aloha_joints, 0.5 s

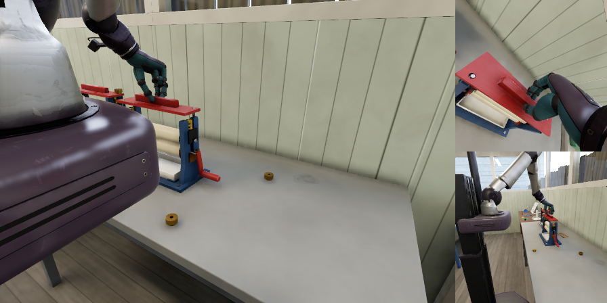R joints -18 48 39 96 96 -61 -85, 503 303 252, 1 -26 -97, 100 1 1, 13, tips 16 33 124, 24 61 125, 7 61 125, -10 43 56, -22 42 51. Torso joints 828. Base. Camera -15 -265 397, 79 47 -40, 52 -85 2
[-0.317, 0.830, 0.683, 1.670, 1.672, -1.066, -1.488, 0.13, 0.016, 0.033, 0.124, 0.024, 0.061, 0.125, 0.007, 0.061, 0.125, -0.010, 0.043, 0.056, -0.022, 0.042, 0.051, 0.828, 0.000, 0.000, 0.000]

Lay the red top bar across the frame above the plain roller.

[-0.331, 0.865, 0.664, 1.672, 1.639, -1.055, -1.449, 0.00, 0.017, 0.051, 0.118, 0.022, 0.052, 0.122, 0.006, 0.052, 0.121, -0.010, 0.043, 0.056, -0.022, 0.042, 0.051, 0.828, 0.000, 0.000, 0.000]
